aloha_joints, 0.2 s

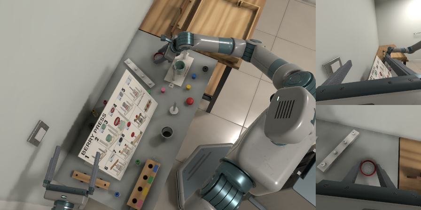R joints 40 31 -44 100 -142 79 23, 707 -184 24, 47 18 -86, 35 -94 0, 58. L joints 9 52 35 104 -57 78 -43, 522 450 406, 54 -84 -7, -84 -54 -2, 128. Torso joints 749. Base. Camera 176 431 1434, 23 -27 -93, -75 -66 0
[0.160, 0.910, 0.606, 1.823, -0.996, 1.361, -0.757, 1.00, 0.699, 0.548, -0.766, 1.739, -2.477, 1.380, 0.405, 0.46, 0.749, 0.000, 0.000, 0.000]

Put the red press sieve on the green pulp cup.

[0.160, 0.910, 0.606, 1.823, -0.996, 1.362, -0.757, 1.00, 0.711, 0.549, -0.763, 1.750, -2.469, 1.400, 0.409, 0.38, 0.749, 0.000, 0.000, 0.000]
